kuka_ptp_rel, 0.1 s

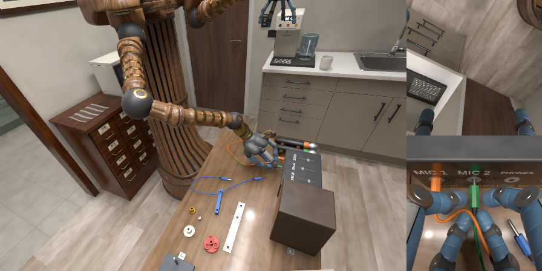R joints 43 74 -118 96 24 -44 -150, 808 -147 54, 64 17 -75, -34 -82 -47, 22, tips 0 -27 179, 28 0 179, 1 15 181, -13 0 181. L joints -16 108 74 113 -112 -97 -10, 469 568 528, 0 0 -100, 0 -100 0, 195, tips 0 110 179, 110 0 179, 0 -110 179, -110 0 179. Torso joints 420. Base. Camera 985 -786 754, -53 56 -63, 77 63 -10

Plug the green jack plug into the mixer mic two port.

R: PTP_REL {A1 -0.31, A2 0.08, A3 0.09, A4 -0.40, A5 0.28, A6 0.16, A7 -0.09}
R: GRIP(7.0)
R: SET_ring({ring_x -0.4, ring_y -1.2, ring_z 0.4})
